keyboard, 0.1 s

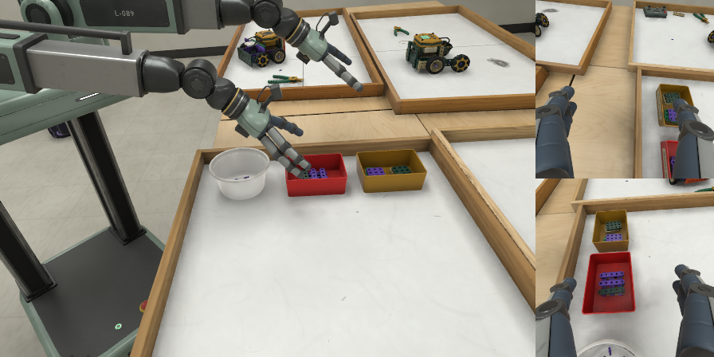R 34 406 669, 74 67 -2, -3 0 -100, 126, tips 0 -75 145, 12 74 147, -12 74 146. L 172 327 864, 76 65 2, 3 0 -100, 126, tips 0 75 145, 12 -74 146, -12 -74 147. Camera 524, -5 58 81, 100 8 0

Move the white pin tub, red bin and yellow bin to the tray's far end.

R> a3 r7 s15
